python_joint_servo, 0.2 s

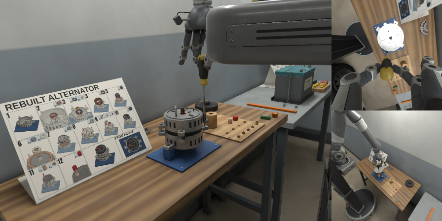R joints 30 18 -17 134 3 33 -27, 324 -270 313, 1 0 -100, 79 -61 1, 25, tips 0 -25 174, 30 102 174, 0 23 177, -30 95 176. Torso joints 983. Base. Camera 21 530 433, 47 -82 -31, -88 -48 -7
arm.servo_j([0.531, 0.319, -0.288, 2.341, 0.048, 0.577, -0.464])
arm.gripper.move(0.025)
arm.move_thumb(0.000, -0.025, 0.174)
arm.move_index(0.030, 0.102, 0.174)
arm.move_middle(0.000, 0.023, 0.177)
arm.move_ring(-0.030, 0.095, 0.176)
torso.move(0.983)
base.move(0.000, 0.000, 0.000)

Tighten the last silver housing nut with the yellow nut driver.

arm.servo_j([0.458, 0.324, -0.362, 2.336, 0.072, 0.593, -0.220])
arm.gripper.move(0.010)
arm.move_thumb(0.000, 0.005, 0.160)
arm.move_index(0.030, 0.108, 0.170)
arm.move_middle(0.000, -0.023, 0.151)
